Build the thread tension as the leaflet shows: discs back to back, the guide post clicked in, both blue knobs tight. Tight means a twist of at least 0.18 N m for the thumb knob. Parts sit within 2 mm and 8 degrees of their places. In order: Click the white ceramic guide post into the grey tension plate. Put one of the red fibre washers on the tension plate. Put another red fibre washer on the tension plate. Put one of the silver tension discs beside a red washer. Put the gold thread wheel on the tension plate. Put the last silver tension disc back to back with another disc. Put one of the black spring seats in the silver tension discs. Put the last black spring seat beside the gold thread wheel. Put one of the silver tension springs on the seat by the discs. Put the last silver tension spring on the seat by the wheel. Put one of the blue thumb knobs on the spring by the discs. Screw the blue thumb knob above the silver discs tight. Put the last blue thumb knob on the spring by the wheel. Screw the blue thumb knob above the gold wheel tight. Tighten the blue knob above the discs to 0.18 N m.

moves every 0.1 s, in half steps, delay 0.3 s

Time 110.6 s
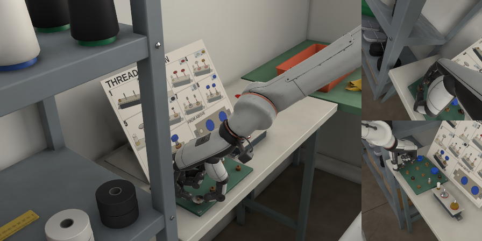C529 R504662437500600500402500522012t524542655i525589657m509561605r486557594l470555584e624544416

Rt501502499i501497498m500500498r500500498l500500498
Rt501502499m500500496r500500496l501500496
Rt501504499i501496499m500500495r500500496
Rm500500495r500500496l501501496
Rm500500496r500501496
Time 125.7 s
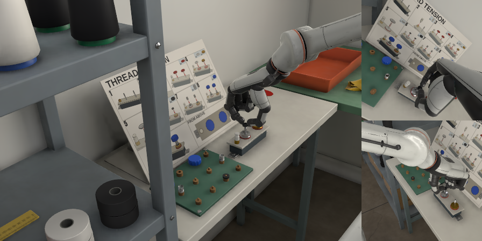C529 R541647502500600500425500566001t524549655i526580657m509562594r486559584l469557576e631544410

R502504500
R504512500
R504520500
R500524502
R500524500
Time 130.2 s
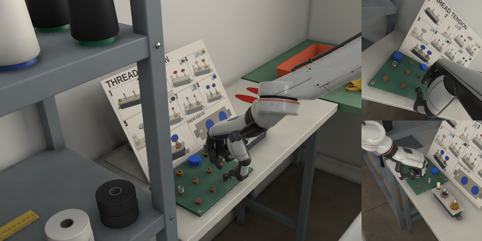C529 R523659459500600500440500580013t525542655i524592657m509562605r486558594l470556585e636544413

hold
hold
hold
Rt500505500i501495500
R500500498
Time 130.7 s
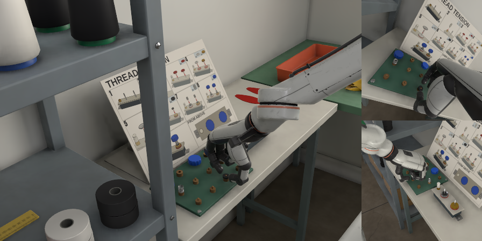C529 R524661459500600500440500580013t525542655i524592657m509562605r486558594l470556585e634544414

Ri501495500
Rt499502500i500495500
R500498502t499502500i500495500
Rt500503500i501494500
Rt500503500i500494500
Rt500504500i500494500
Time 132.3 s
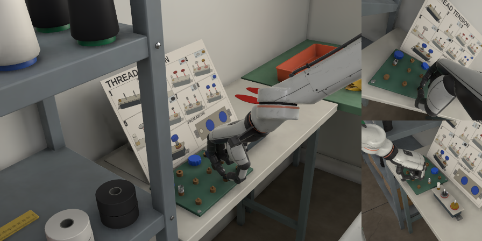C529 R523661459500600500440500580001t524549655i526580657m509562597r486557587l470557578e634544414

R502492500m500501496r499501497l500501497
R500486500
R500478500m500502498r499502498l500501498
R504474504
R509470515500498500500
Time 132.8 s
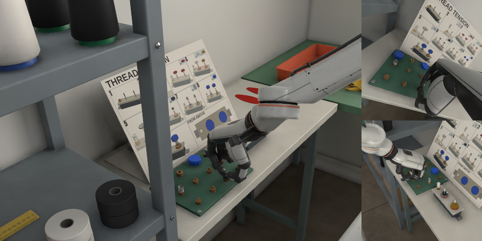C529 R523661459500600500440500580001t525549655i526580657m509562592r486559582l469558574e635544414

R516470529500496500500
R525470548500494500500
R534470566500494500500
R543472581500492500500
R548474589500490500500
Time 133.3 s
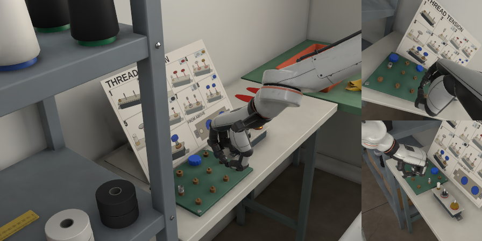C529 R526653463500600500438500579002t525549655i526580657m509564590r485560580l469559572e639545412

R548478591502490500500
R548478591502492498500
R550480591502492498500
R548484587502490498500
R546486587502490498500
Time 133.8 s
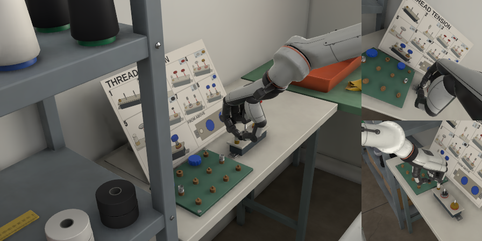C529 R537646486499600499432500573002t525549655i526580657m509564590r485560580l469559572e640546405

R543488581502492500500
R536494566502494500500
R527502550504496498500
R516512527
R507512511
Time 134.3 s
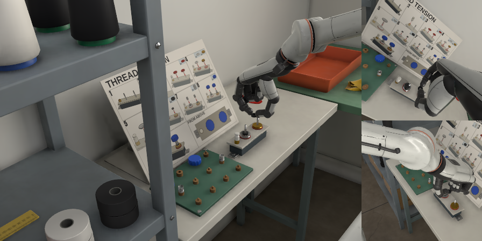C529 R548642507499600499426500567002t525549655i526580657m509564590r485560580l469559572e631544408

hold
R502500500500500500500
hold
R500500500
hold
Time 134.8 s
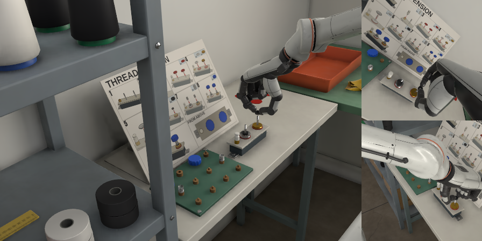C529 R552644514500600500425500566002t525549655i526580657m509564590r485560580l469559572e628544412

R500504498
R500506498
R500506500
R500504500
hold
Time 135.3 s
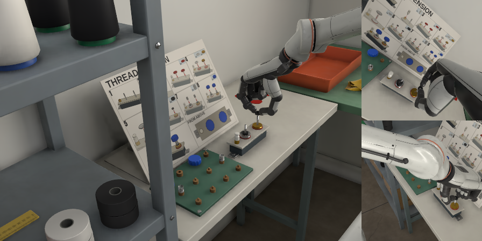C529 R552645514500600500425500566002t525549655i526580657m509564590r485560580l469559572e628544412

R500504500
R502508500
R502508498
R500498500
R500496500
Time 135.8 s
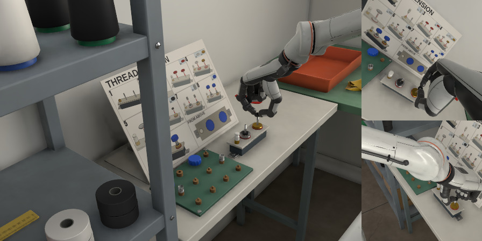C529 R552646514500600500425500566002t525549655i526580657m509564590r485560580l469559572e628544413

hold
hold
hold
hold
hold
R500500498
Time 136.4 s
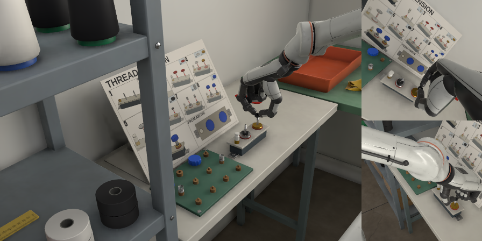C529 R552646514500600500425500566002t525549655i526580657m509564590r485560580l469559572e628544413

hold
R500502498
hold
R502502498
R502502500
R502502500
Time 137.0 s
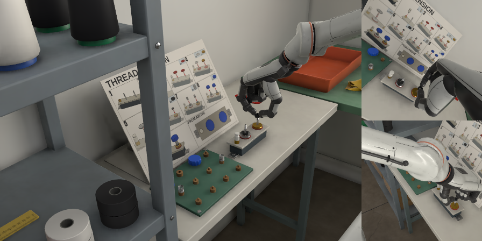C529 R552646514500600500425500566002t525549655i526580657m509564590r485560580l469559572e628544413

R502502502
hold
R498500502
R496500502
R496502500
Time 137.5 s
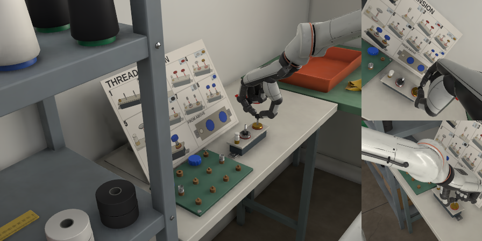C529 R552647514500600500425500566002t525549655i526580657m509564590r485560580l469559572e628544413

R502500500
R502498500i500496498m500500499r500501499
hold
hold
Rt500508496i501495498
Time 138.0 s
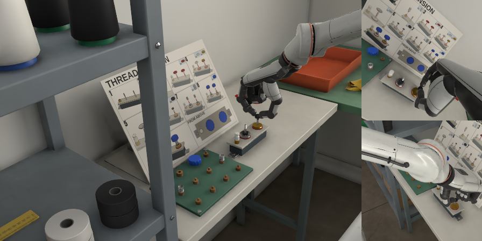C529 R552647515500600500425500566002t525548655i526579657m509564590r485560580l469559572e628544413

R500500500
hold
R500502500
hold
hold
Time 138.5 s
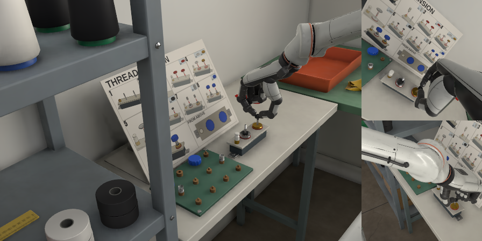C529 R552647514500600500425500566002t524549655i526580657m509564589r486561579l469559572e628544413

hold
R502510500
R504518498
R502524498t501507497i501495498
R502522500t501505498i500497499m500500501
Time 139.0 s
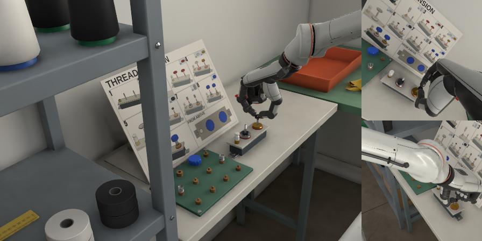C529 R552648514500600500425500566002t524549655i526580657m509564589r486561579l469559572e628544413

R500516500m500500502r500500501l501499502
R500510500m500499503r500499502
Ri501496498r500499502
hold
Rt501505498
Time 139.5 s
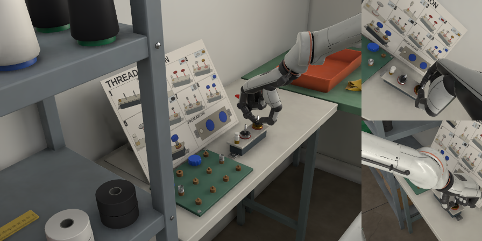C529 R552653514500600500425500566001t524549655i526580658m509564590r486561580l469559572e626544415

Ri501495497m500501499r500501499l500501499
Rt501504498i501496498
Rt500501499i500499499m500500499r500500499l501500500
R500498498t500499500i500501500m500499501r500499501l500499501
R500496498i500502500
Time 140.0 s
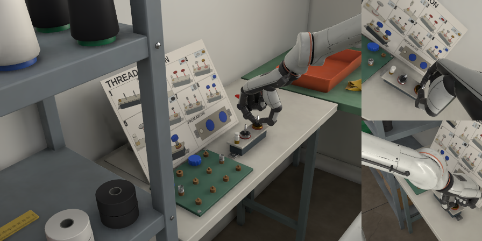C529 R552653514500600500425500566001t524549655i526580658m509564591r486560581l469559573e626544415

Rt500498500i500503500
R502496500t500494500i499508500m500499505r500499503l501500502
R502494500t500493500i498509499m500500508
R502488500t501496500m500500509r500498509l502496505
R500482500t500499500m500500508l501497505
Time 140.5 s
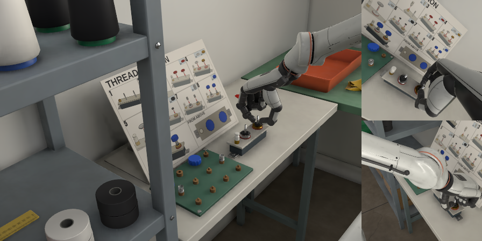C529 R552653514500600500425500566004t524548655i526583657m509563592r486560582l468558574e626544415

R500474500500498500500m500499505r500499506l501498505
R498464498m500500503r500500503
R495450492500494500500i500499500m500500502r500500502l501500503
R485442481500490500500l500500502
R466448462500488500500l500500502
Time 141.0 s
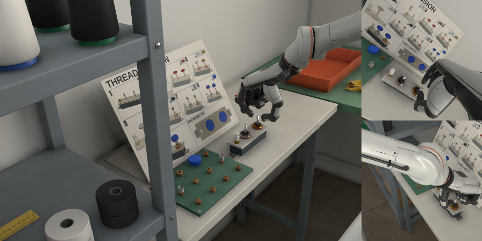C529 R552648514500600500424500565012t524542654i524591657m509561604r486557592l470555581e627544414

R450466443498488500500l500501502
R440496432498486500500l500501501
R437522428498486500500
R439540428498486500500
R440544430500486502500
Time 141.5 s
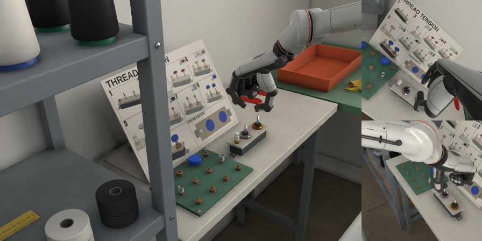C529 R544637504500600500418500558012t524543654i524591657m509561605r486557593l470555584e631544408

R444546434500486502500
R450546441498488502500
R461542453498490502500
R470536464498492504500
R483528479
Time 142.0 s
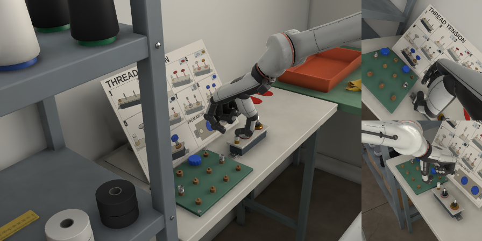C529 R529646487501600501412501548012t524543654i524591657m509561605r486557593l470556584e631544411

R493520489
R500512496
hold
hold
R500498502500500500500
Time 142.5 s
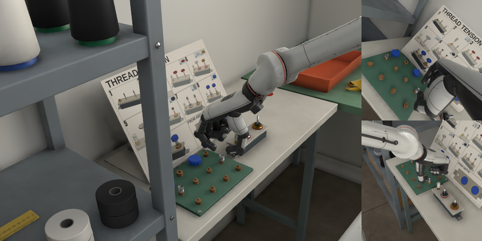C529 R522655479500600500410500543012t524543654i524591657m509561605r486557593l470556584e628544415

hold
hold
R502508500
R502516500t501502499i501497499m500500499r500500499l501500499
R502520500t500501500i500499500m500501500r500500501l501500500
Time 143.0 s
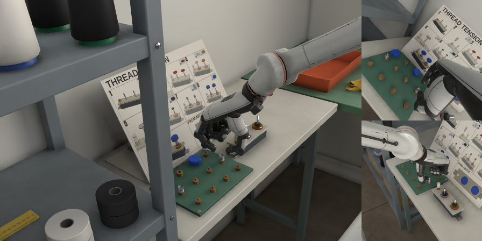C529 R522656479500600500410500543012t524543654i524591657m509561605r486557593l470556584e627544415

R500518500t500502500i500498499r499500500
R500514500t500500501i499500500r500500501l500500501
R502510500
R502504500
hold
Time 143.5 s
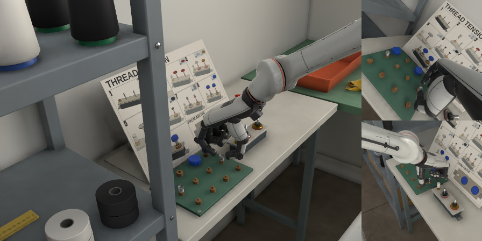C529 R521660479500600500410500543010t524544654i525589656m509562605r486557594l470556584e626544416

hold
Rt500505500i501495500
hold
Ri501495500
Rt500503500i500495500
Ri500495500
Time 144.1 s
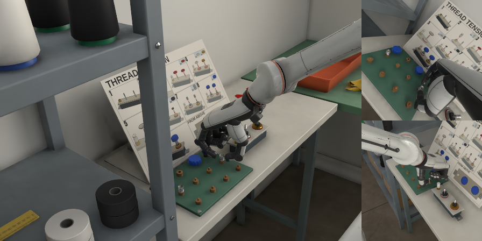C529 R522661479500600500410500543007t524546655i525587657m509562605r486557594l470556585e625544417

Rt500503500i500495500
Rt500500499i500499499
Rt501503498i501497498m500500498r500500498l500500498
Rt501506496i501494496m500499495r500500496l501500496
Rr500500496
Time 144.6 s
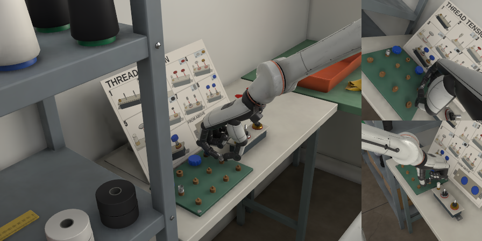C529 R522661479500600500410500543001t524550655i526581657m509562605r486557594l470556585e625544417

Rt500507497i501493497m500500495r500500496l501501496
Rm500500495r500500496l501501496
Rr499500496
Rt501506498m500500496r499501496l500501497
Rm500500496r500501496l500501497
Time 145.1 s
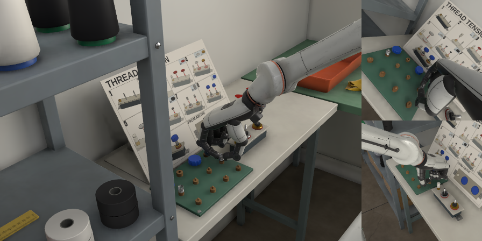C529 R522661479500600500410500543000t524551654i526580656m509562599r486557589l470556580e625544417

R502496500
R502492500m500501496r500501496l500501497
R500484500
R500478500
R504474502m500501498r499502499l500501499
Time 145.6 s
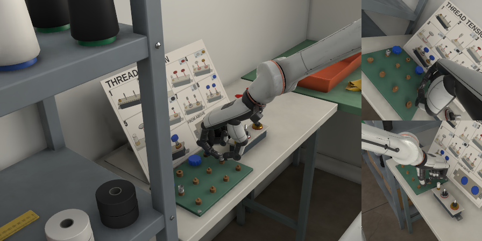C529 R522661479500600500410500543000t524551654i526580656m510562593r486558583l470558575e625544417

R508472507500502500500
R513466517500506500500
R524464528500512502500r500502499
R537462541502516502500
R549462551502520502500
